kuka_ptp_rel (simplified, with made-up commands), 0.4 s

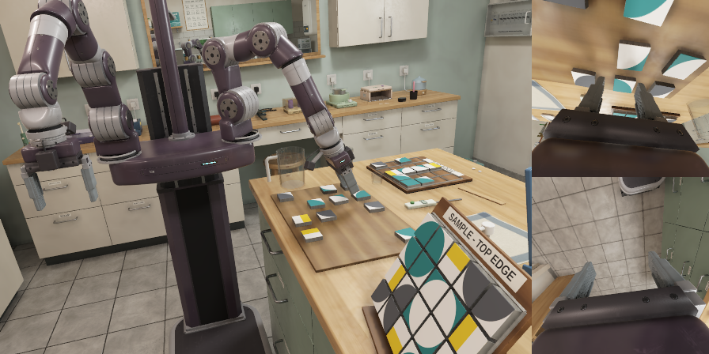R joints 9 13 13 103 0 51 -8, 424 -244 232, 0 0 -100, 0 100 0, 94. L joints 49 -13 81 87 -63 16 99, 237 476 61, 1 38 -93, -100 3 0, 54. Torso joints 775. Base. Camera 1226 29 515, -92 18 -35, 22 97 -9

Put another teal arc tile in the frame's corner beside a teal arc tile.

R: PTP_REL {A1 0.10, A2 -1.05, A3 2.45, A4 -1.29, A5 0.04, A6 -0.11, A7 -0.13}
L: PTP_REL {A1 -16.37, A2 -3.41, A3 -0.74, A4 16.78, A5 -32.99, A6 4.25, A7 49.66}
SET_torso({t1 2.3})
